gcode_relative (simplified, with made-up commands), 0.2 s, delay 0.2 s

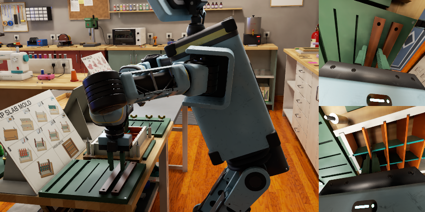R 413 -91 54, 0 0 -100, 0 100 0, 3. L 352 229 23, 0 0 -100, -100 -1 0, 30. Base. Camera -27 1306 555, 19 -95 -26, -98 -19 -2

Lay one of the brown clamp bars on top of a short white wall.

T1 G91 G1 X0.1 Y-0.1 Z-3.7 A0.0 B0.0 C0.0 S19.9
T2 G91 G1 X0.0 Y0.0 Z0.0 A0.0 B0.0 C0.0 S0.0
